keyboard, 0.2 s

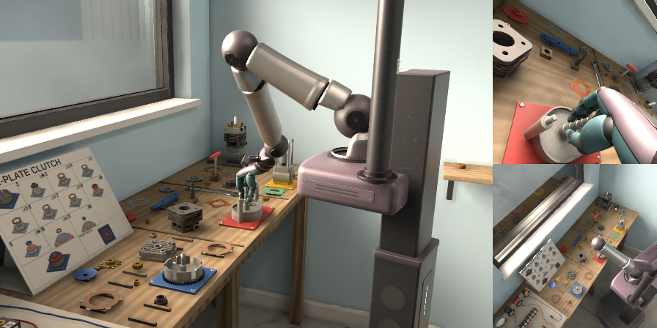R 5 542 1571, -2 100 5, -68 -4 74, 10, tips 15 34 124, 21 59 125, 4 60 125, -12 54 122, -28 56 110. Base. Camera 618, 0 26 97, 100 -1 0

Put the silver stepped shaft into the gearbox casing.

> f1 x10
